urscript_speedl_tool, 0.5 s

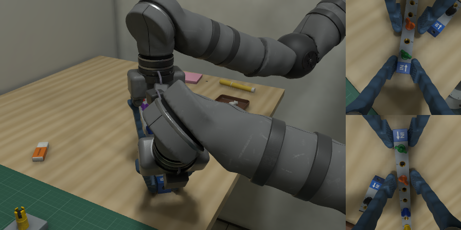R -28 362 566, 0 100 -1, -96 0 -29, 29. L -12 387 487, -11 81 57, 98 0 19, 24. Camera 1207, 1 46 89, 100 -1 0

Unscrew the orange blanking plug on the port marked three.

speedl(in_tool([0.000, 0.000, 0.000, 0.00, -0.01, 2.09]), a=5) # right
rq_move(195) # right
speedl(in_tool([0.000, 0.000, 0.000, 0.00, 0.00, 0.00]), a=5) # left
rq_move(255) # left
